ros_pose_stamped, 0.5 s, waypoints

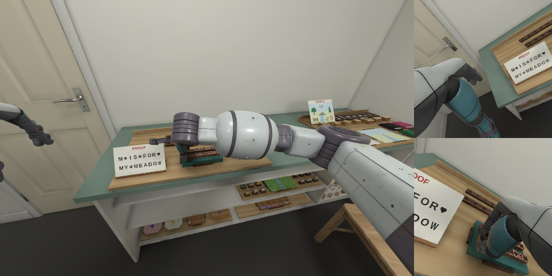R 765 -61 867, 16 -1 -99, 97 -16 16, 6, tips 22 39 153, 24 75 155, 9 55 80. L 637 333 1045, 0 0 -100, -100 0 0, 119, tips 22 14 152, 30 -130 154, 6 -130 154. Base. Head -16 31. Camera 264 -24 1252, 82 -23 -52, -27 -96 0
right_pose: {position: {x: 0.7649, y: -0.0613, z: 0.8671}, orientation: {x: 0.758, y: 0.647, z: 0.056, w: 0.057}}
right_gripper: {position: 0.0056}
right_thumb: {thumb_x: 0.0219, thumb_y: 0.0393, thumb_z: 0.1527}
right_index: {index_x: 0.0243, index_y: 0.0755, index_z: 0.1551}
right_middle: {middle_x: 0.0091, middle_y: 0.0551, middle_z: 0.0795}
left_pose: {position: {x: 0.6365, y: 0.3329, z: 1.0452}, orientation: {x: 0.707, y: -0.707, z: 0.000, w: 0.000}}
left_gripper: {position: 0.1190}
left_thumb: {thumb_x: 0.0215, thumb_y: 0.0137, thumb_z: 0.1519}
left_index: {index_x: 0.0299, index_y: -0.1297, index_z: 0.1536}
left_middle: {middle_x: 0.0058, middle_y: -0.1301, middle_z: 0.1545}
base: {forward: 0.0000, left: 0.0000, turn_left: 0.000}
head: {pan: -0.272, tilt: 0.546}

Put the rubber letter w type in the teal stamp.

right_pose: {position: {x: 0.7642, y: -0.0611, z: 0.8681}, orientation: {x: 0.758, y: 0.647, z: 0.056, w: 0.057}}
right_gripper: {position: 0.0096}
right_thumb: {thumb_x: 0.0217, thumb_y: 0.0357, thumb_z: 0.1528}
right_index: {index_x: 0.0236, index_y: 0.0786, index_z: 0.1551}
right_middle: {middle_x: 0.0091, middle_y: 0.0551, middle_z: 0.0794}
left_pose: {position: {x: 0.6366, y: 0.3330, z: 1.0453}, orientation: {x: 0.707, y: -0.707, z: 0.000, w: 0.000}}
base: {forward: 0.0000, left: -0.0001, turn_left: 0.000}
head: {pan: -0.270, tilt: 0.546}
